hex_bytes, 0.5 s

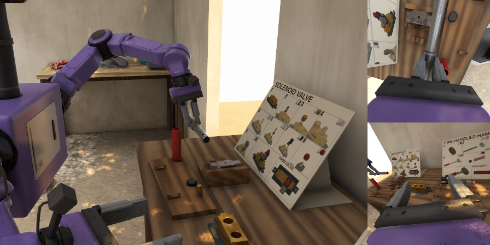R -42 299 418, 84 7 53, 53 2 -85, 94. L 30 348 1038, 24 96 -15, -95 20 -23, 21. Base. Camera 1329, 0 32 95, 100 0 0

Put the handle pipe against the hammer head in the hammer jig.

8008008008008008000005A35198156D5805818FFF800800800
